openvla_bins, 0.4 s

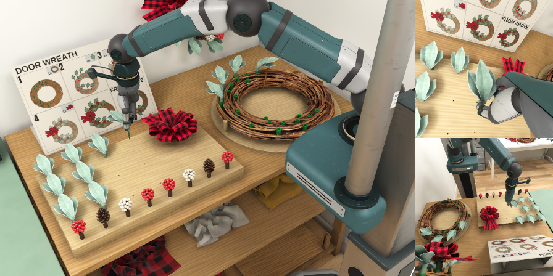R -229 -31 1284, -1 100 5, 5 -5 100, 0, tips 18 51 119, 16 72 109, 6 43 74. Base. Camera 940, -3 -77 -64

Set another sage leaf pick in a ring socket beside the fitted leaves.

185 84 177 124 26 43 1 128 128 128 128 128 128 128 128 128 128 128 128
